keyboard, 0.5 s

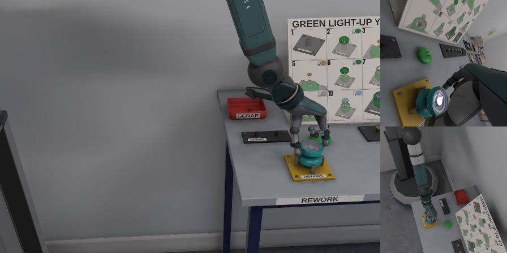R 278 560 794, 14 95 -28, 90 -1 44, 44, tips 15 7 124, 15 87 125, 6 44 74. Camera 627, -1 53 85, 100 2 0

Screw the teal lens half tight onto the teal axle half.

> a3 f2 w1 k25 q23 l21 x1
